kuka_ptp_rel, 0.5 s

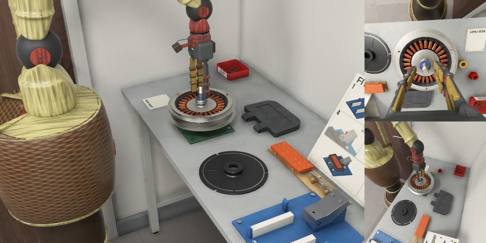R joints -5 6 37 100 0 37 -6, 521 43 151, 0 -1 -100, -19 98 0, 53. Torso joints 269. Base. Camera 192 -1284 874, 16 83 -53, 97 -22 -5

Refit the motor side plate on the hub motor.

PTP_REL {A1 5.12, A2 -3.69, A3 -3.64, A4 0.11, A5 0.02, A6 7.30, A7 -5.19}
GRIP(73.0)
